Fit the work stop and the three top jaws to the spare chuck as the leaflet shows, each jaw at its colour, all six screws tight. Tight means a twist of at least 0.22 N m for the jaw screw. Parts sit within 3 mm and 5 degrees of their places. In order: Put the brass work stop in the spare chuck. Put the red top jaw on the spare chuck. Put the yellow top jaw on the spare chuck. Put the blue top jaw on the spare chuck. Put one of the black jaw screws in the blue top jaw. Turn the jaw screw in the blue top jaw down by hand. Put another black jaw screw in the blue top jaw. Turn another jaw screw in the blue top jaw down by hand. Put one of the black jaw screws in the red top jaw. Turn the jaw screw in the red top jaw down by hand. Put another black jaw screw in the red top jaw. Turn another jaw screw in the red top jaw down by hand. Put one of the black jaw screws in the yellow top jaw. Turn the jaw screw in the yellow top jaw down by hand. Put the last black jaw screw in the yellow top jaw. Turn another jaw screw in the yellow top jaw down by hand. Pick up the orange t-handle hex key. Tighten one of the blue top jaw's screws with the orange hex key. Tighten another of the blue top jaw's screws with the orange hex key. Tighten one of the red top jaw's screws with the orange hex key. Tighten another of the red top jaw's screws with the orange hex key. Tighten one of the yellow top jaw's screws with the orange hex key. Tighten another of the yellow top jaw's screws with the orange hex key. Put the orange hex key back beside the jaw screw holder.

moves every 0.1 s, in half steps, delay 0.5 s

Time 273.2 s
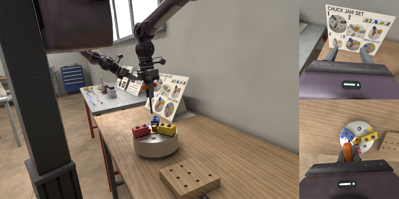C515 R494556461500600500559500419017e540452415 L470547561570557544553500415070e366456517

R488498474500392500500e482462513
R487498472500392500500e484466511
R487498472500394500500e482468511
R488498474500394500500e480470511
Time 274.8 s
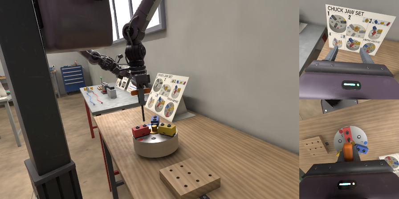C515 R485558443500600500472500596017e528431424 L470547561570557543553500415070e367456517

R502518498e514530498
R502514498e515528495
R499512496e510524498
R499510496e512522496
hold
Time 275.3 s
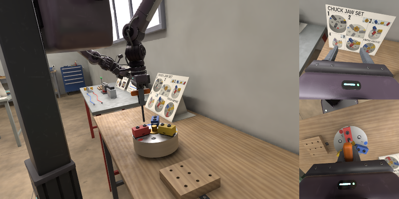C515 R484559443500600500471500596017e528431424 L470547561570557544553500415070e367456517

hold
hold
R500500498500546500500
R500500498500592500500
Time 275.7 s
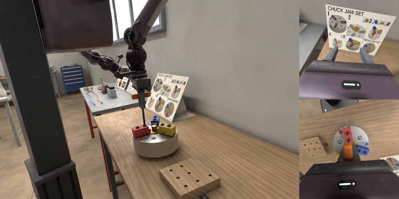C515 R485562443500600500471500596017e531437424 L470547561570557544553500415070e366456517

R501500496500610500500
R501500496500612502500
R501500496500610502500
R499500496500610500500
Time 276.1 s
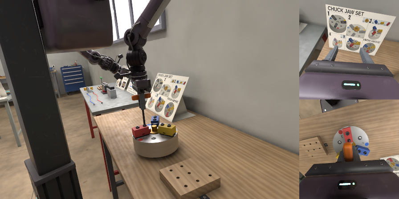C515 R485563443500600500472500596017e532439423 L470547561570557544553500415070e366456517

R499500496500612500500e514532486
R499500496500612500500
R499500496500610500500
R499500496500610500500
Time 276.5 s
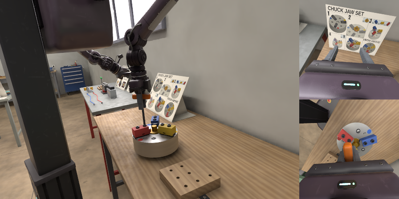C515 R485563443500600500546500589017e537446419 L470547561570557543553500415070e366456517

R501500496500610502500
R501500496500610502500e505532483
R499500496498612500500
R499500496498612500500
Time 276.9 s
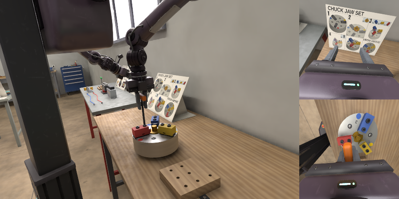C515 R485563443500600500594500535017e541454415 L470547561570557544553500415070e366456517

R499500496500610500500e504526487
R499500496500610500500e503516491
R499500496500610500500e500502500
R499500496500608500500
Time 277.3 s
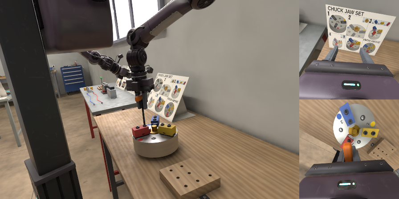C515 R485563443500600501589501454017e543461411 L470547561570557544553500415070e366456517

R499500496500588500500e500508498
R499500496500562500500e499488508
R499500496500534500500
R499500496500514500500
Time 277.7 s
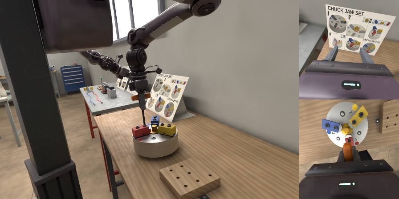C515 R485563443500600500514500401017e544467408 L470547561570557543553500415070e366456517

hold
hold
R499500496500494500500
R499500496500484500500
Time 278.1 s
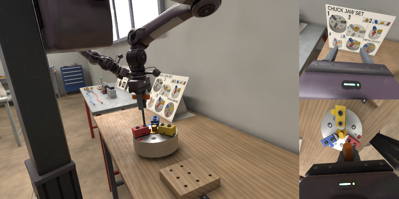C515 R485563443500600501452500412017e544467408 L470547561570557543553500415070e366456517

R499498496500486500500e499492504
R499492496
R499484496
R499478496
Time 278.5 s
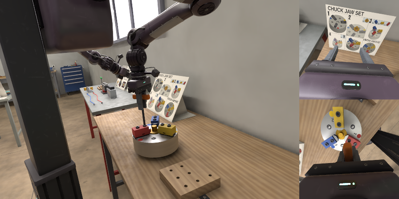C515 R485563443500600500448500414017e544466408 L470547561570557544553500415070e366456517

R499484496
hold
hold
hold
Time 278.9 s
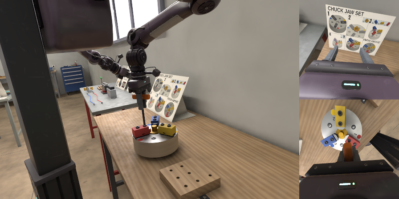C515 R485563443500600501455501411017e544465409 L470547561570557544553500415070e366456517

hold
R500498498500486500500
R500496498500472500500
R499494496500454500500
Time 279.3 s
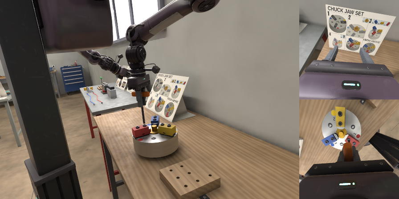C515 R485560443500600500455500411017e544464409 L470547561570557544553500415070e366456517

R497492496500438500500e498476511
R497492496500422500500e496472513
R497490496500408500500e496468513
R497490496502402500500e492466513
R495492495502400500500
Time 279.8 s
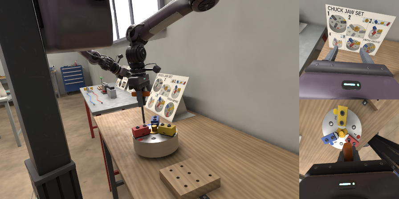C515 R485560443500600500464500407017e544463409 L470547561570557543553500415070e366456517

R493492495500398500500
R495492495500398500500
R495494495500400500500
R493496493500400500500e483468519
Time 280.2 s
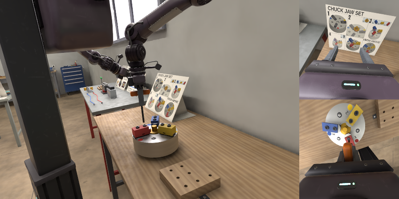C515 R484559443500600500512500401017e543457412 L470547561570557544553500415070e366456517

R491494493500398500500
R491494493500398500500
R491496493500400500500
R493498493500400500500
